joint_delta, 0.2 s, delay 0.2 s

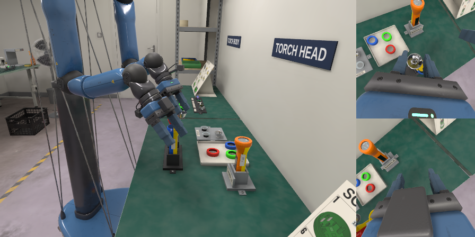R joints 14 -6 113 0 -65 -1, 529 -327 219, 65 -16 -74, -23 -97 0, 66. L joints -46 6 103 -17 -70 -155, 489 -115 236, 63 -24 -74, -36 -93 -1, 42. Torso joints 828. Base. Camera 702 -914 511, -26 90 -36, 96 28 2

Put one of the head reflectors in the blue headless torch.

R500500501500500500500 L467521453507528495497 B500500500
